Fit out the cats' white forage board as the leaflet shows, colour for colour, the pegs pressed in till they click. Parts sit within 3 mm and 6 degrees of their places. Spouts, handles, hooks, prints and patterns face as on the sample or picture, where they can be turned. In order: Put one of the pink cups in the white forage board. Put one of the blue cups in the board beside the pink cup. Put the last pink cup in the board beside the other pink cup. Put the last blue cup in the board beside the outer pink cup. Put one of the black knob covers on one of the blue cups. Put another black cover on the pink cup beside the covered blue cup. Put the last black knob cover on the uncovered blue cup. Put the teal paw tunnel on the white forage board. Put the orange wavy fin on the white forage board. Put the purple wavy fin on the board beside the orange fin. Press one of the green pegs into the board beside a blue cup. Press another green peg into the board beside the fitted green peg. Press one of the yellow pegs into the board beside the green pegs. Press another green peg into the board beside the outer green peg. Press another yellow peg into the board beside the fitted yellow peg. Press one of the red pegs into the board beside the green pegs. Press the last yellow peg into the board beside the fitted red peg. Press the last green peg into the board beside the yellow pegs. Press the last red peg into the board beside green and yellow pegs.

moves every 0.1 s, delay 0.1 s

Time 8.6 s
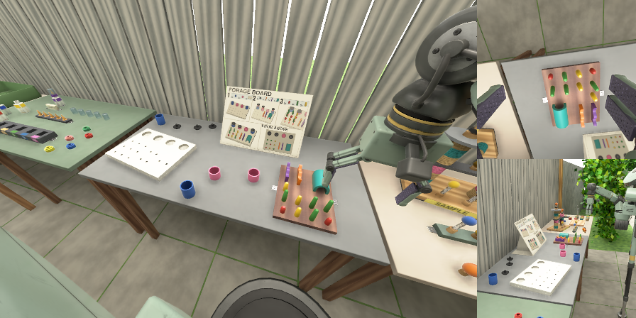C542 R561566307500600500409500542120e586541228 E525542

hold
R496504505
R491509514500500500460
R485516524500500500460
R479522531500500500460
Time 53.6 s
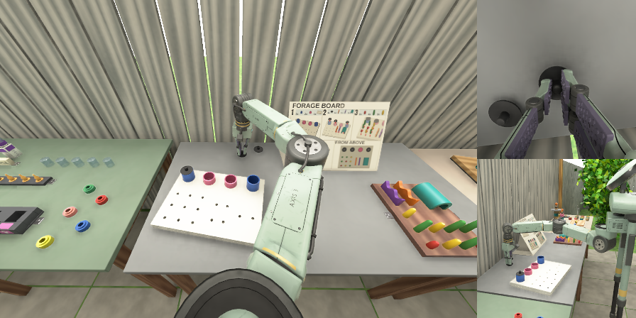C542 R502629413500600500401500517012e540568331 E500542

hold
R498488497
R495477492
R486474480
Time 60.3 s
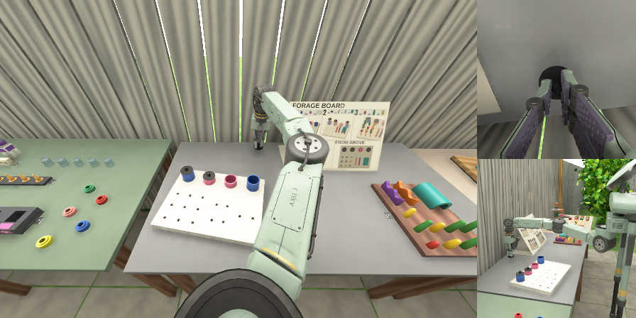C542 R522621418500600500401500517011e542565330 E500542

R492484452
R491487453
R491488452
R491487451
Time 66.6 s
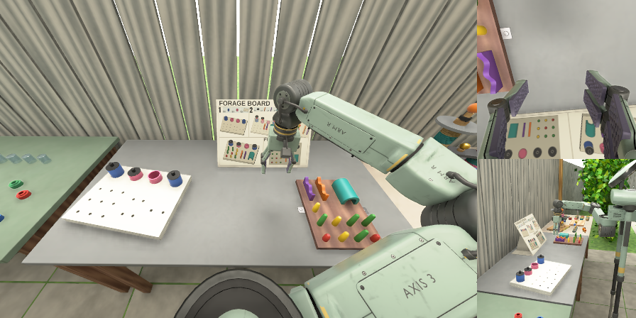C542 R530599354500600500400500510073e580551280 E500542

B498463500
B498465500
B498468500
B498471501
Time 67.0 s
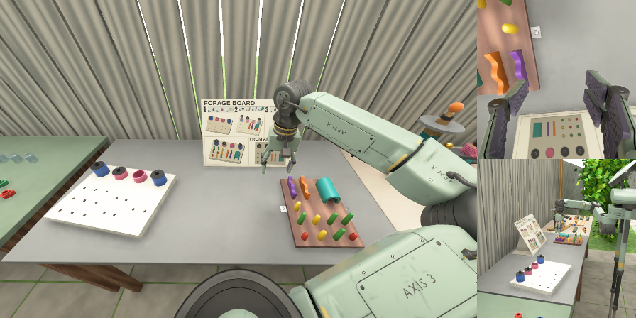C542 R530599354500600500400500510073e581551280 E500542

B498475501
B498478500
B499481499
B499484500
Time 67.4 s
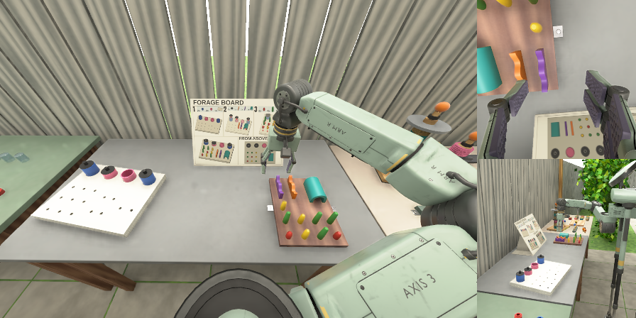C542 R530599354500600500400500510073e580551280 E500542

B499488500
B499492500
B500495500
hold
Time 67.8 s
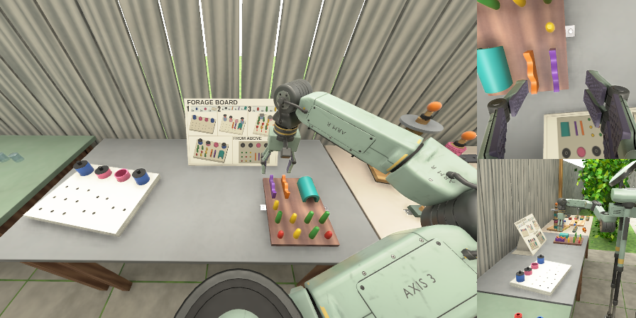C542 R530599354500600500400500510073e581551280 E500542

hold
hold
hold
hold
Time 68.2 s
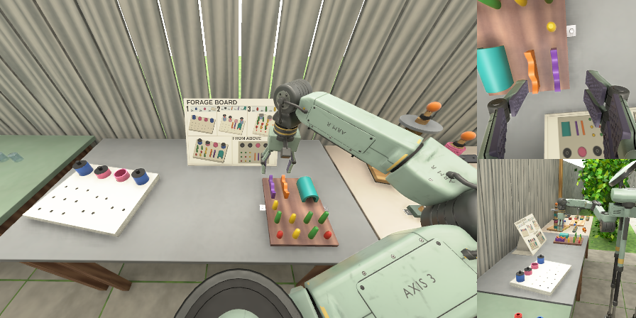C542 R530599354500600500400500510073e581551280 E500542

R510503500500499500500
R522506499
R533509498500498500500
R539511498500497500500
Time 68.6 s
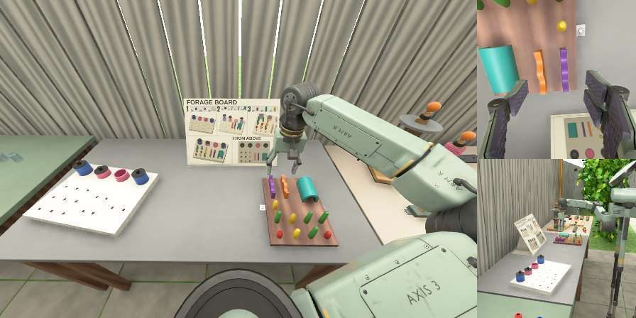C542 R537600354500600500400500508073e582553277 E500542

R542513498500497500500
R543514498500497499500
R539515498500497499500
R535516498500497500500
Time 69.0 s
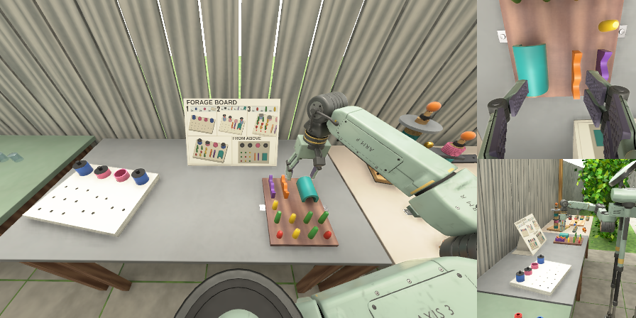C542 R555606353500600500400500504073e585559270 E500542

R524516499500497500500
R514516499
R506510499
hold
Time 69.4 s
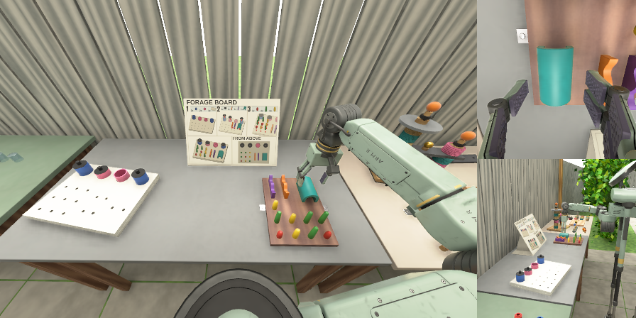C542 R564613352499600500400499500073e587564266 E500542

hold
hold
R500511501
R499522501500499499500
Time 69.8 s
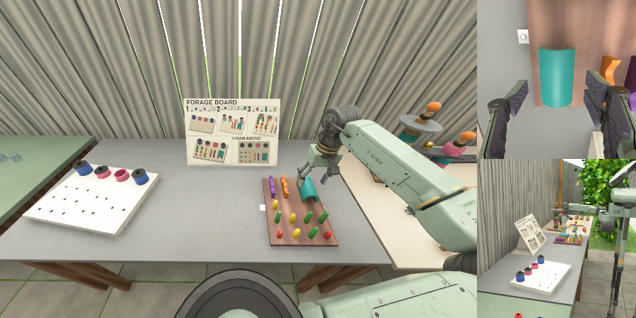C542 R565614352500600500400500500073e587564265 E500542

R499527501
R500523501
R500517500
R500511500500500500460
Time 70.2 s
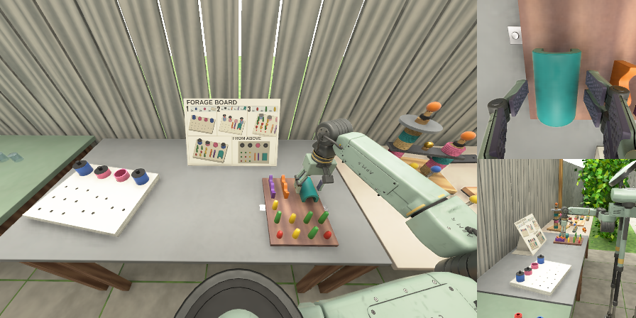C542 R564624353500600500400500499073e588569266 E500542

R500506500500500500460
R500503500500500500460
R500501500500500500460
R500500500500500500460
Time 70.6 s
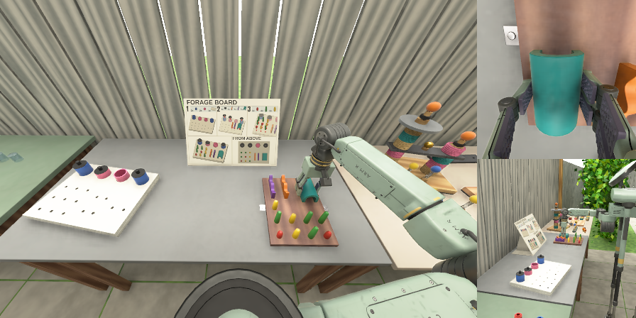C542 R564627353501600500400500499057e588570266 E500542

R500500500500500500490
R500500500500500500490
R500500500500500500490
hold
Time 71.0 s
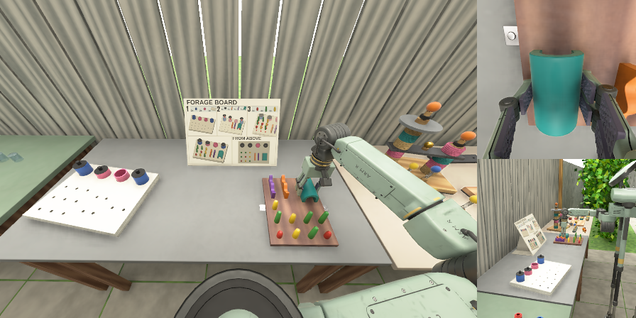C542 R564627353500600500400500499056e588570266 E500542

hold
R500487500
R498473500
R486466498500501500500
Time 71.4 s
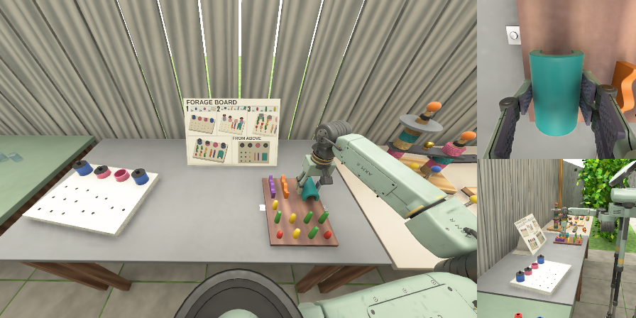C542 R564623353500600500400500499056e588569266 E500542

R472467497
R459478495500501500500
R451491494
R447498494500502501500
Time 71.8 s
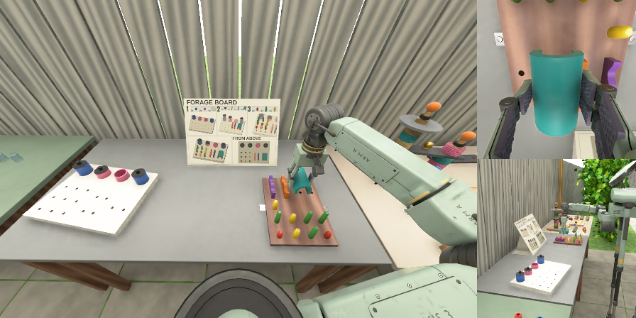C542 R551612351501600500400501501056e586562268 E500542

R447500495
R446501494499501501500
R446501494499502500500
R447501494
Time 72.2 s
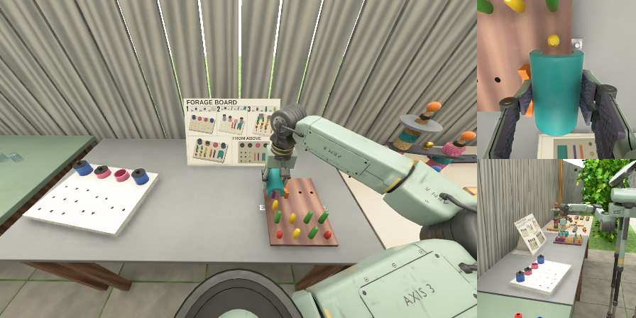C542 R527612348501600500400501503056e584559277 E500542

R446500494500501501500
R448500494500501501500e484489530
R447501494500502501500
R446501494
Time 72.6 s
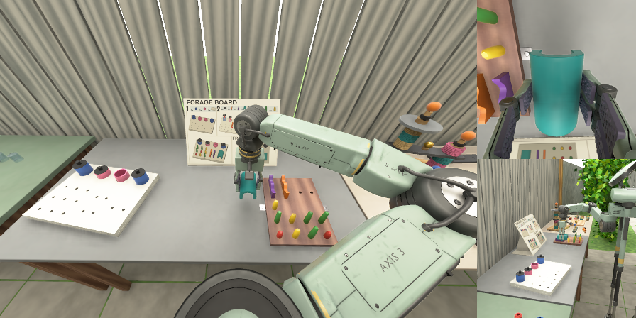C542 R504612345501600500400501506056e577555290 E500542

R446500494500501501500
R448500494500501501500
R446500494500502501500
R446501494
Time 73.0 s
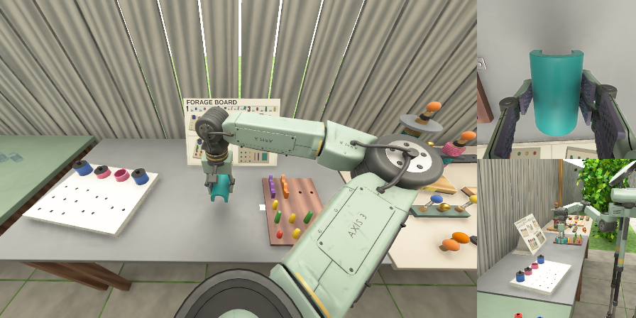C542 R480612342500600500400500508056e565551306 E500542

R447500494500501500500
R448500494
R446500494501502501500e456502531
R447500494501502501500e456511530
